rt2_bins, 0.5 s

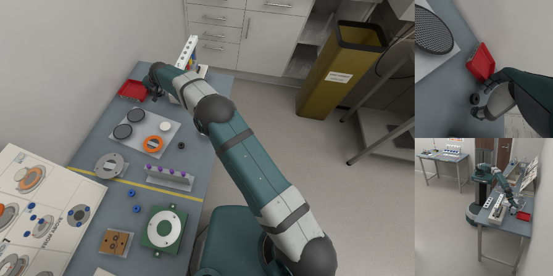R 596 584 809, 35 -10 -93, 28 96 0, 44, tips 15 18 124, 24 77 125, 6 77 125. Base. Camera 7 190 1462, 51 13 -85, 25 -97 0

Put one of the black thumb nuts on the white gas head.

0 128 129 119 128 128 128 155 128 132 128 128 125 129 128 124 128 128 128 128
